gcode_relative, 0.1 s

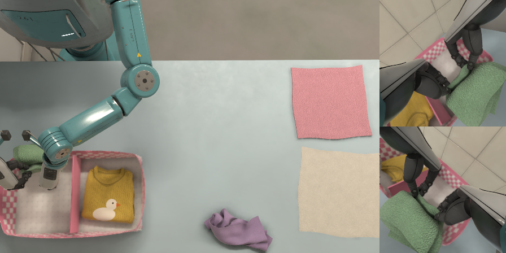R 590 -60 869, -26 18 -95, 95 25 -21, 3, tips 17 37 125, 21 54 126, 5 55 124. L 590 24 868, -26 -17 -95, -95 23 21, 0, tips 16 -36 125, 22 -50 126, 4 -51 124. Base. Camera 733 442 2042, -23 0 -97, 0 100 0

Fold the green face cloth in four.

T1 G91 G1 X5.2 Y-0.3 Z-0.2 A0.0 B0.0 C0.0 S0.0
T2 G91 G1 X5.8 Y-0.4 Z-0.1 A-0.3 B-0.2 C-0.2 S0.0
